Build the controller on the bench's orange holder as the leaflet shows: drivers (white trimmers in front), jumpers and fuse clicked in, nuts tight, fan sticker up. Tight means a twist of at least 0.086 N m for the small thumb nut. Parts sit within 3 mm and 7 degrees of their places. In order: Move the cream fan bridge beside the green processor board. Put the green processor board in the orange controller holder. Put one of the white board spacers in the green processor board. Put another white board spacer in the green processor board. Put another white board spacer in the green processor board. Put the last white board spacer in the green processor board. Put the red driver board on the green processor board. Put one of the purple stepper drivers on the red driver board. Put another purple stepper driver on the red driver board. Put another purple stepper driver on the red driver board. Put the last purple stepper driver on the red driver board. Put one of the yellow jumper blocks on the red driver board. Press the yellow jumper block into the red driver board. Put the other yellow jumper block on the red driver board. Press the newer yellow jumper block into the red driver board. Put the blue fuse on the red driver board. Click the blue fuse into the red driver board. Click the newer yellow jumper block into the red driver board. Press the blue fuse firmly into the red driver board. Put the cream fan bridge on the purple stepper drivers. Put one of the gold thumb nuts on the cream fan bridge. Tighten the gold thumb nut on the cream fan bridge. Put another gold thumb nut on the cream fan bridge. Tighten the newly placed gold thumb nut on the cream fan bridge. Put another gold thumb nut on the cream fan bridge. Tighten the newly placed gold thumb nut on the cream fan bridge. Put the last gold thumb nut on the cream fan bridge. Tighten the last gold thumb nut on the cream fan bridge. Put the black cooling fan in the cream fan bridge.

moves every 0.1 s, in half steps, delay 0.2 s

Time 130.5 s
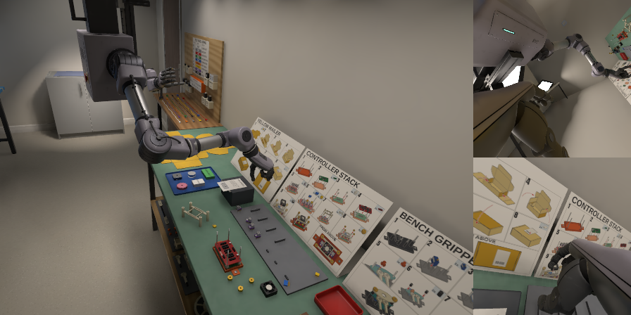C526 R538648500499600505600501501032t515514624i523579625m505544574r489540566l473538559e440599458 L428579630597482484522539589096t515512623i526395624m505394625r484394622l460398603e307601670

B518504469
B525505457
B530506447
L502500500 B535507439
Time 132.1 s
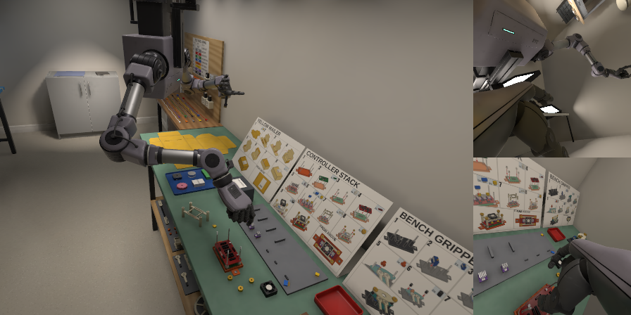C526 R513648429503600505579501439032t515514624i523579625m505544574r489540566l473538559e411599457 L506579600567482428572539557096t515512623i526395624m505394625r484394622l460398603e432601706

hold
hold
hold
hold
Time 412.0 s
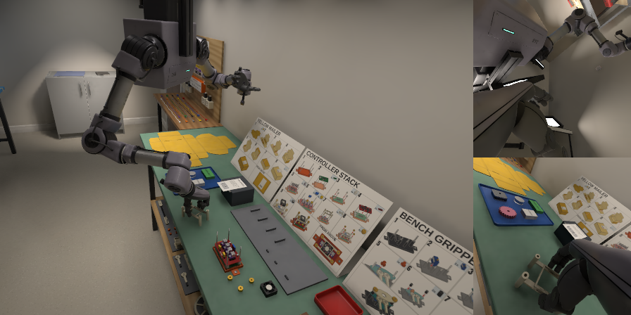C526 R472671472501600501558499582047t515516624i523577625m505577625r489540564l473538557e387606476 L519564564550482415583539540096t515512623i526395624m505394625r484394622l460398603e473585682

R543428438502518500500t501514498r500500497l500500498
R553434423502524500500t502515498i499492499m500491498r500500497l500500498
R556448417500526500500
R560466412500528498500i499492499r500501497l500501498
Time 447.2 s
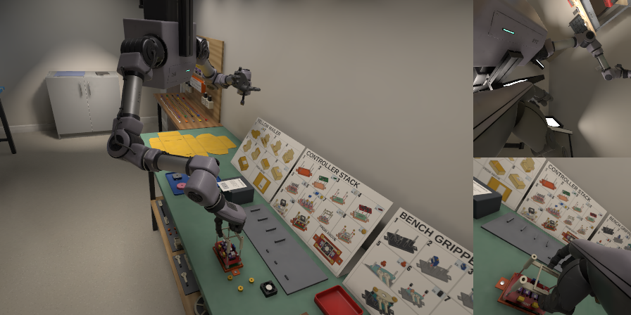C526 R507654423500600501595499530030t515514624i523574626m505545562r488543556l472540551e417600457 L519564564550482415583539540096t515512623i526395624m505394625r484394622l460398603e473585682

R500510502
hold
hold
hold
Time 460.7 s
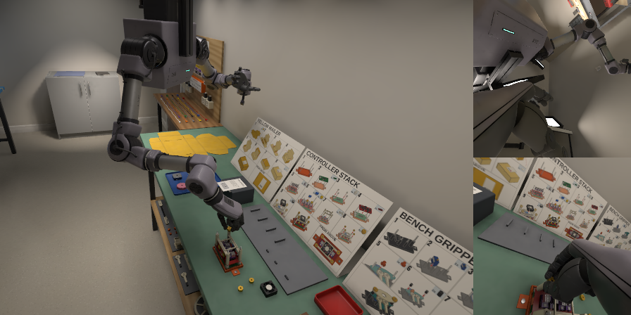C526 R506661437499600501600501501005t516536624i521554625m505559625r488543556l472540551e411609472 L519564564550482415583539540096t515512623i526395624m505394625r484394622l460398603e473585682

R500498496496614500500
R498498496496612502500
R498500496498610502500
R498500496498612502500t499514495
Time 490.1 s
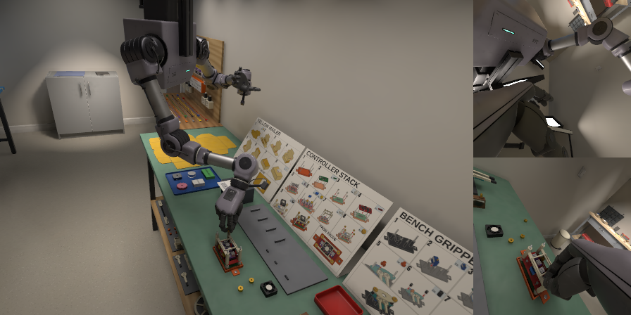C526 R508660435501600499446500416001t519542623i521554626m505561626r488543556l472540551e449612498 L519564564550482415583539540096t515512623i526395624m505394625r484394622l460398603e473585682

Rt498493500i500504499m500505499
Rt496488501i501508500m500507499r500498505l500499504
R495506505t495486501m500504499r500497506l501497505
Rt495488502m500500499r500497507l501498506
R498502500500476502500t498497501m500497500r500499506l500499505
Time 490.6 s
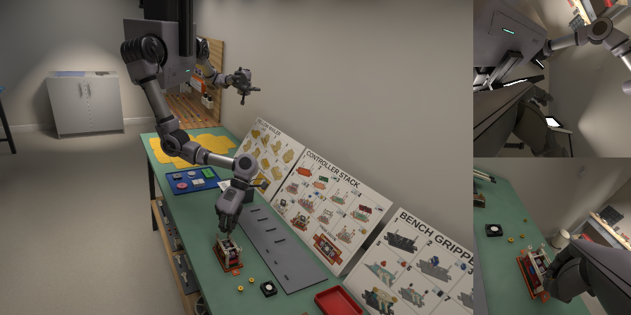C526 R508660436501600499446500416010t518537623i521559625m505565625r488542557l472540551e449612498 L519564564550482415583539540096t515512623i526395624m505394625r484394622l460398603e473585682

R500502500502432500500t500502501m500497500
R496502502502400500500l500500502
R496500502500390500500t501502500l500500501
R500500500500388500500m500499500
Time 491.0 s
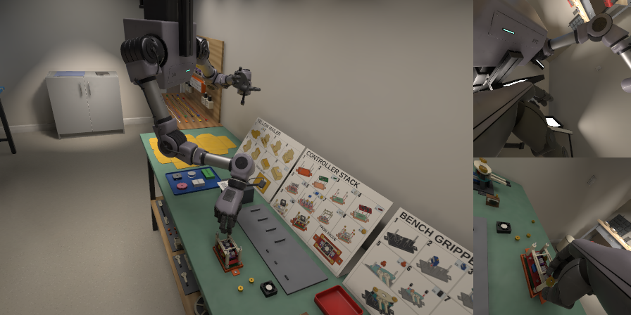C526 R507661436500600500466500406021t514528625i522563626m505565625r489540565l473538558e444614499 L519564564550482415583539540096t515512623i526395624m505394625r484394622l460398603e473585682

R500500500500390498500
R498498500500390498500
R496498500500390498500
R500498500502390498500t500504500i500496500m500497500
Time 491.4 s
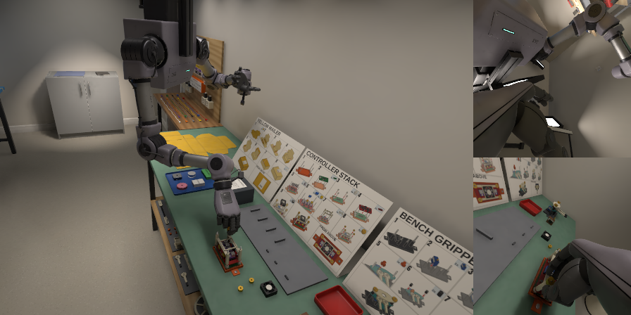C526 R507661437499600500546501411018t515530625i522563626m505563625r489540566l473538559e424618497 L519564564550482415583539540096t515512623i526395624m505394625r484394622l460398603e473585682

R500498498502388498500t500505500i499494500m500496500
R500498498502414498500t500505500m500495500
R500496498502458498500t500501500i499494500m500495500
R500498502t500500499i500499499m500495500
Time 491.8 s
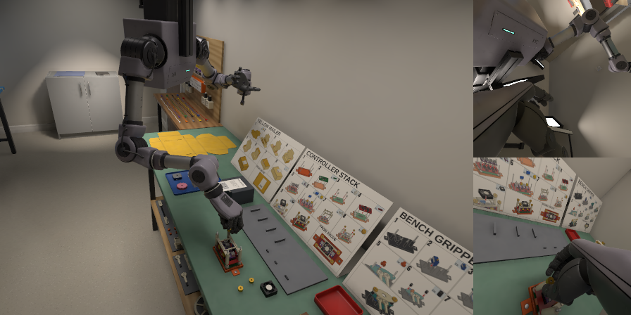C526 R507661437499600499593501463015t515532625i522561626m505562625r489540566l473538559e412613480 L519564564550482415583539540096t515512623i526395624m505394625r484394622l460398603e473585682

R500500502502498500500i500499499m500495500
Rt500508498i500496499m500499499
Rt501514497i499493499m500497498r500501498l500500498
R498502500502516500500t502519494i499490497m500494496r500500497
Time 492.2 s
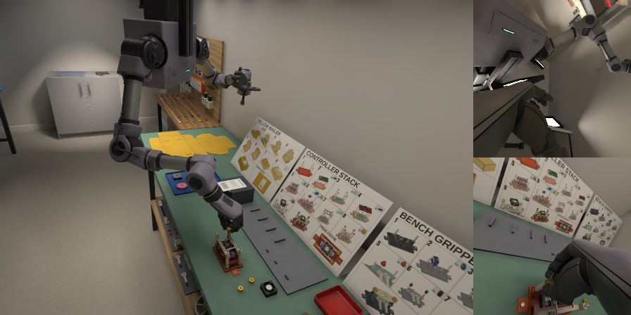C526 R507661437500600499600500491010t515532624i521557625m505557626r489540566l473538559e411611475 L519564564550482415583539540096t515512623i526395624m505394625r484394622l460398603e473585682

R500500500500546500500t502522492i499489496m500491495l500500497
R502500500500568500500t503523491i499488495m500490495r500500497
R502500500500574500500r500500497l500500498
R502500498498576500500t507525490i499487495m500487494l500500498
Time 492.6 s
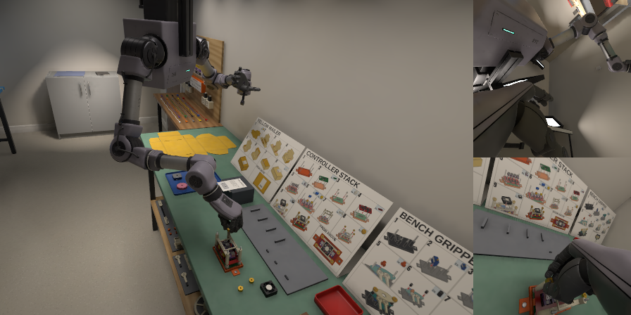C526 R506661437500600500597500476007t514535624i521556626m505557625r489540563l473538557e411612478 L519564564550482415583539540096t515512623i526395624m505394625r484394622l460398603e473585682

R502500498498574502500t508528488i499487494m500485492r500501497l500500498
R500500496498574502500t504524490i499491496m500485492l500501498
R498500496498574500500t503521492i500495498m500486493r500501497l500501498
R493502495498576502500t498516493i500496498m500484492l500501498
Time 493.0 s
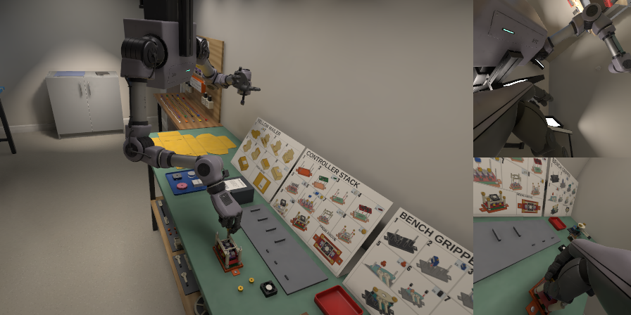C526 R507661437500600501570500428004t515536624i521551624m505559626r489540560l473538554e418617492 L519564564550482415583539540096t515512623i526395624m505394625r484394622l460398603e473585682

R491504495498576502500t499519492i499493497m500482491r500501498l500501498
R494504497498560502500t499521490i499492496m500481489
R492504499500528504500t501526488m500483491r500501499l500501499
R490504501500508504500m500484492r500501499
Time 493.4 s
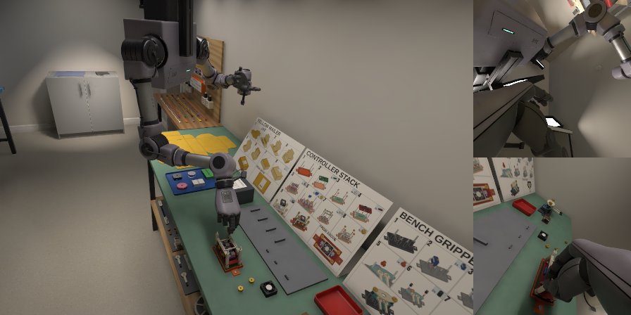C526 R508660437501600500521500402000t518539623i521548623m505559626r488541557l473539552e430617499 L519564564550482415583539540096t515512623i526395624m505394625r484394622l460398603e473585682

Rt501523489i499491496
hold
Rt500520491i499492497m500487494r500500501
Rt499507496i500500499m500495497r500498505l500499503
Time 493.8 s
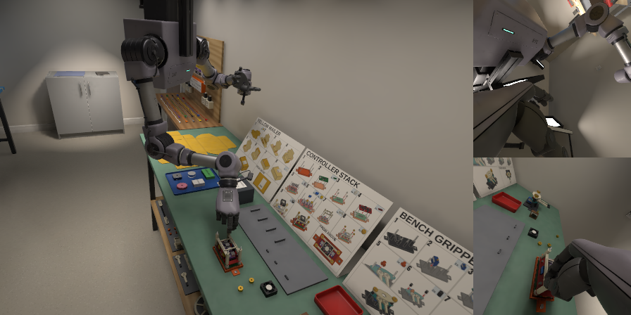C526 R508660436501600499508499400000t518542623i521551624m505558625r488543555l472540551e433617500 L519564564550482415583539540096t515512623i526395624m505394625r484394622l460398603e473585682

Rt497492501i501510501m500504500r500499505l500499506
Rt497486502i501514501m500507500r500497507l501498508
Rt496485502m500507500r500499507
Rt496485502
Rt498495500m500502500
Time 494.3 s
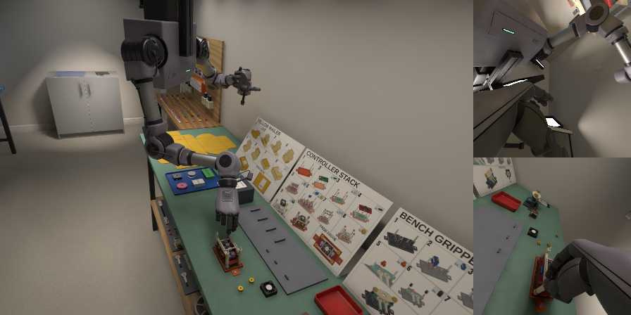C526 R508660436500600499508499400007t518538623i522559625m505561625r488541561l473538557e433617500 L519564564550482415583539540096t515512623i526395624m505394625r484394622l460398603e473585682

Rt500501500
hold
hold
hold
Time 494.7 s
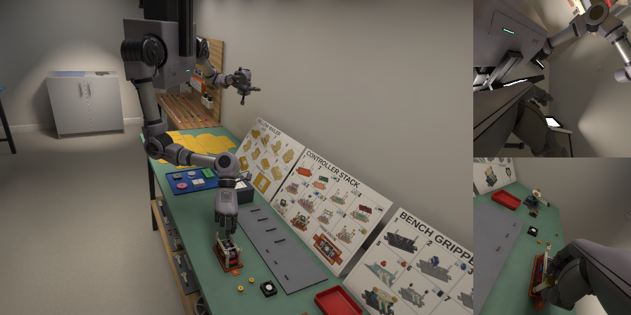C526 R507661436500600500508500400024t514527624i522566625m505566625r489540566l473538559e433617500 L519564564550482415583539540096t515512623i526395624m505394625r484394622l460398603e473585682

hold
hold
R500502500
hold
R498502500
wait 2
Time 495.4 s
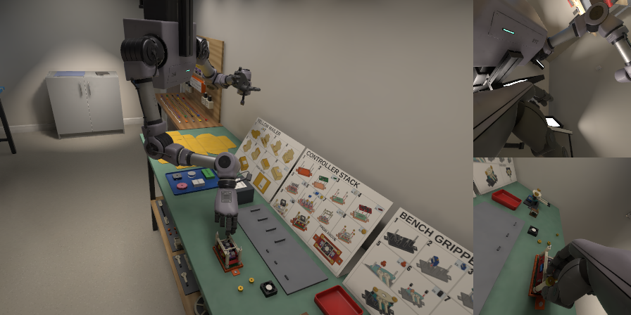C526 R507661436500600500508500400023t515528624i522566625m505566625r489540566l473538559e433617500 L519564564550482415583539540096t515512623i526395624m505394625r484394622l460398603e473585682

R500490500t500498500i500502500m500502500
R500480500t500494500i501505500m500505500
R500466500t500491500i501509500m500508500
R502452500t500489500i501510500m500510500
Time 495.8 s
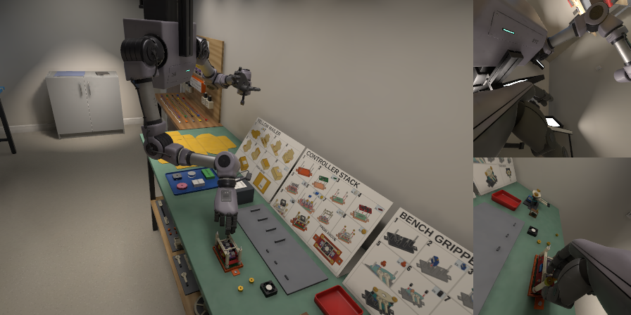C526 R507660436500600500508500400024t515527624i522567625m505567625r489540566l473538559e432617500 L519564564550482415583539540096t515512623i526395624m505394625r484394622l460398603e473585682

R502444500t500491500i501509500m500509500
R500440500
R500428500
R500412498
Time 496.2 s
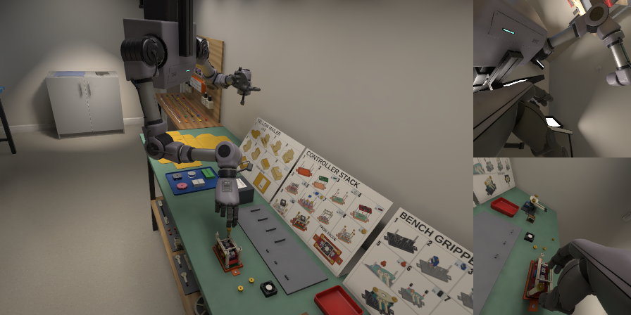C526 R507649437500600500508500400047t515516624i523578625m505578625r489540566l473538559e433617500 L519564564550482415583539540096t515512623i526395624m505394625r484394622l460398603e473585682

R502406498
R500404500
R500416500
R500428500
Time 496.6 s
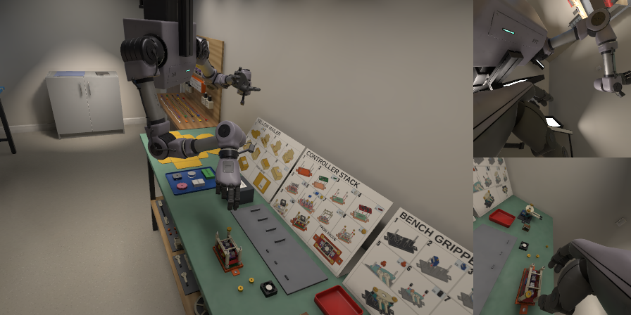C526 R507631436500600499508499400050t515514624i523579625m505579625r489540566l473538559e438615497 L519564564550482415583539540096t515512623i526395624m505394625r484394622l460398603e473585682

R500450500
R500470500
hold
R500498500
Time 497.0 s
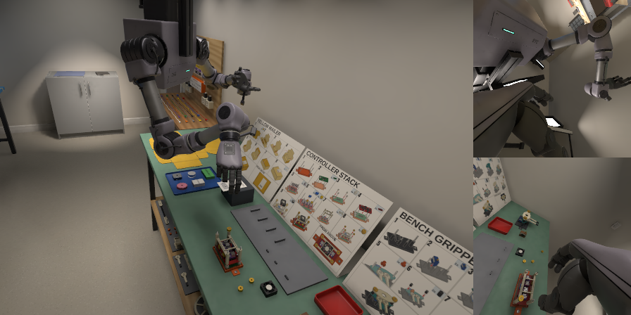C526 R507617437500600500508500400050t515514624i523579625m505579625r489540566l473538559e444613494 L519564564550482415583539540096t515512623i526395624m505394625r484394622l460398603e473585682

R500500500
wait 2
R500508500e500508498 L500508500e500508500
R500520500e500520498 L500520500e500520500
R500534500e500534498 L500534500e500534500
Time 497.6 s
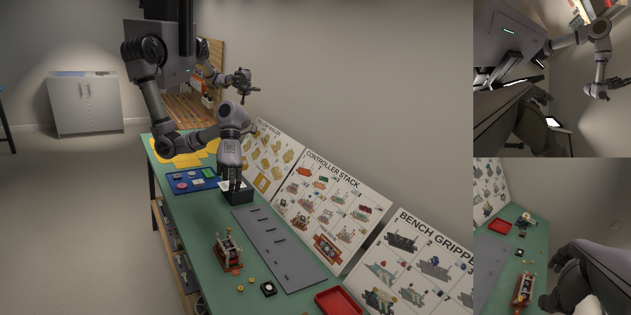C526 R507616436500600500508500400050t515514624i523579625m505579625r489540566l473538559e445613494 L519564564550482415583539540096t515512623i526395624m505394625r484394622l460398603e473585682

R500546500e498542500 L500546500e496546499
R500556500e494546503 L500556500e491554493
R500550500e496542500 L500548500e494548497
R500542500e498540500 L500540500e500540500
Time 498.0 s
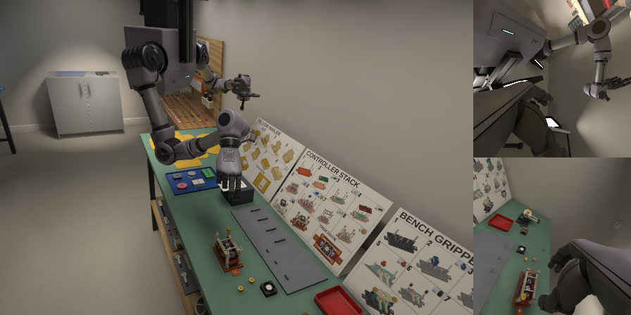C526 R507625436500600500508500400050t515514624i523579625m505579625r489540566l473538559e445619494 L519573564550482415583539540096t515512623i526395624m505394625r484394622l460398603e472592682

R502538500e500540498 L500538500e500538502
R500538500e500540498 L500540500e500540500
R500538500e500540498 L500540500e502540500
R500540500e500540500 L500540500e502540500
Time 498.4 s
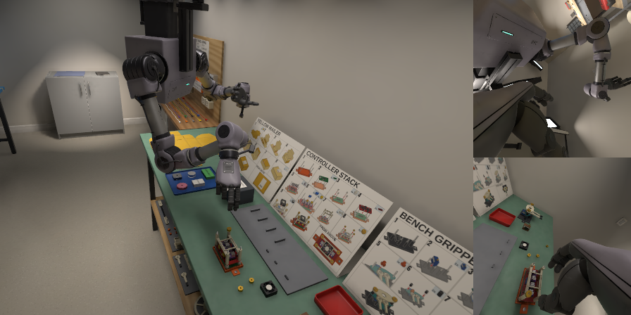C526 R507634436500600500508500400050t515514624i523579625m505579625r489540566l473538559e444628494 L519582564550482415583539540096t515512623i526395624m505394625r484394622l460398603e471602681

R500540500e500540498 L500538500e502540502
R500542500e500542500 L500540500e500540500
R500538500e502540498 L500538500e502538502
R500530500e506538497 L500530500e509532505
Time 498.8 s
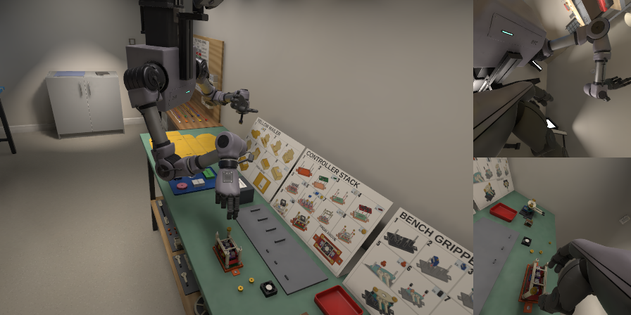C526 R507643436500600500508500400050t515514624i523579625m505579625r489540566l473538559e444637494 L519591564550482415583539540096t515512623i526395624m505394625r484394622l460398603e471611681

R500516500e505526495 L500516500e509518507
hold
hold
hold
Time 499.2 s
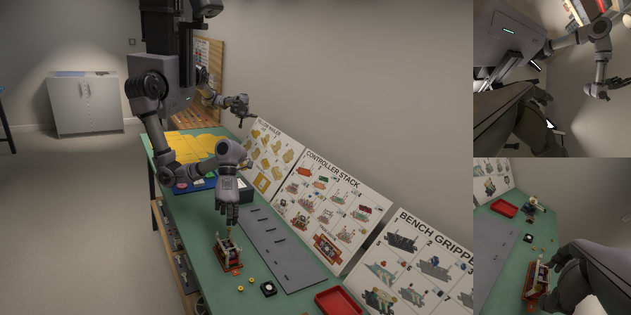C526 R507648436500600500508500400050t515514624i523579625m505579625r489540566l473538559e445645493 L519596564550482415583539540096t515512623i526395624m505394625r484394622l460398603e473618682

hold
R500502500500498500500t500501500
R503502490500494500500t500505500i500496500m500496500
R505504475500486500500t500508500i499493500m500493500
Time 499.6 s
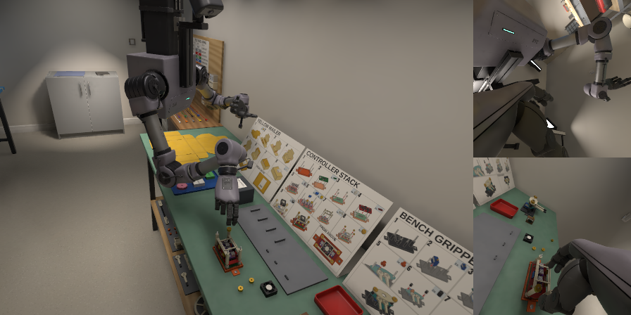C526 R507648436500600500509500400050t515514624i523579625m505579625r489540566l473538559e445645493 L519596564550482415583539540096t515512623i526395624m505394625r484394622l460398603e473617682

R508508451500474500500t500510500i499490500m500490500
R511512428502462500500t500503500i500496500m500496500
R515516409502452500500t501507499i500497499m500497499r500500499l500500499
R520518397500444498500t500499500i500499500m500499500r500499500l500500501
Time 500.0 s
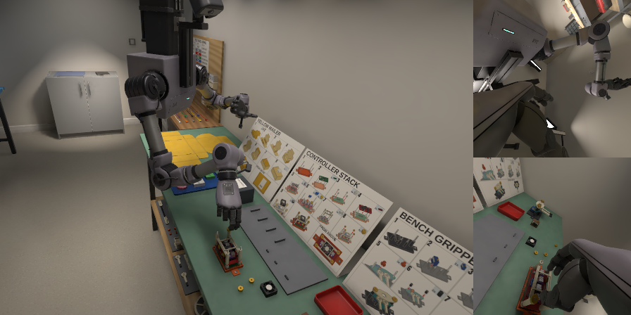C526 R508650429499600500523500403034t515523624i523571625m505571625r489540566l473538559e442644487 L519596564550482415583539540096t515512623i526395624m505394625r484394622l460398603e473617682

R521520393500442498500t500503500i500496500m500496500l500500501
R520520397500442498500t500502501l500500501
R518524403500446498500t500506499l500500499
R514532420500458496500t501517495i499493498m500493497r500500498l500500497
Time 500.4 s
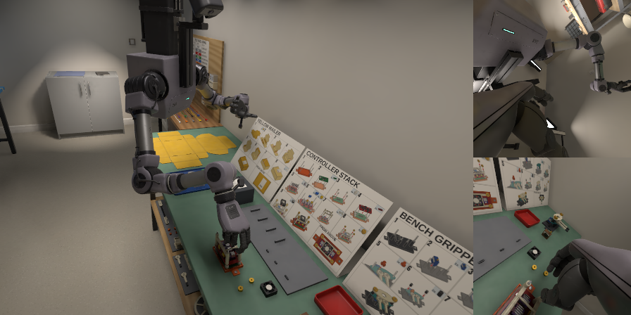C526 R513654407498600501560502420029t515525624i522569625m505569625r489540566l473538560e431636464 L519596564550482415583539540096t515512623i526395624m505394625r484394622l460398603e473617682

R509548444500470496500t500503499i500499500m500499500r500501500l500500499
R504560465500482498500t501507498i500496499m500496499r500501498l500500499
R502562486500492498500t500491503i500503501m500503502r500500501l500500501
R501560496l500500501
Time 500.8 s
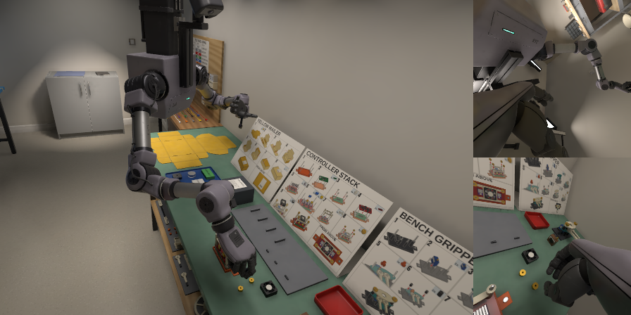C526 R515662392499600501580501440014t515535622i522564624m505564624r489540565l473538558e431628453 L519596564550482415583539540096t515512623i526395624m505394625r484394622l460398603e473617682

R500544502
R500526502
R500510500
hold
